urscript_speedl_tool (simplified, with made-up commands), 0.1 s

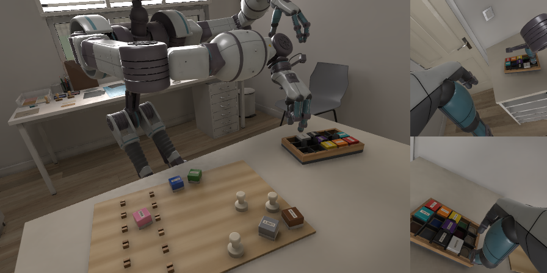R 264 328 699, 1 100 -5, 15 -5 -99, 26, tips 22 26 153, 22 90 154, 9 54 91. L 332 102 1064, 0 100 0, -70 0 71, 119, tips 22 14 152, 30 -130 154, 6 -130 154. Camera 425, -4 44 89, 100 10 0

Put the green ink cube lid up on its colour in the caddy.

right: speedl(in_tool([-0.230, 0.058, 0.004, 0.01, 0.01, 0.25]), a=5)
right: rq_move(200)
right: set_thumb([0.000, 0.000, 0.000])
right: set_index([0.000, 0.000, 0.000])
right: set_middle([0.000, 0.000, 0.000])
left: speedl(in_tool([0.000, 0.000, 0.000, 0.00, 0.00, 0.00]), a=5)
left: rq_move(0)
left: set_thumb([0.000, 0.000, 0.000])
left: set_index([0.000, 0.000, 0.000])
left: set_middle([0.000, 0.000, 0.000])
